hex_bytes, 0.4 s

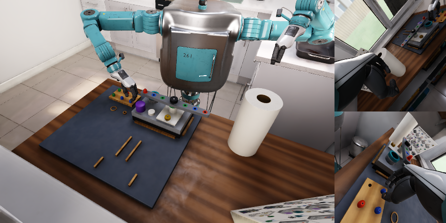R -165 586 726, 0 100 0, 78 0 -63, 24, tips 16 27 125, 24 66 125, 7 67 126. L 427 370 683, 0 100 0, 62 0 79, 12, tips 17 -27 106, 18 -66 108, 7 -43 74. Base. Camera 650, 2 68 73, 100 -2 0

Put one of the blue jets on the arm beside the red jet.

8098068E7800800800BF7800800800800800800800800800800800800800800800DDD800800800800800800800800800800800800
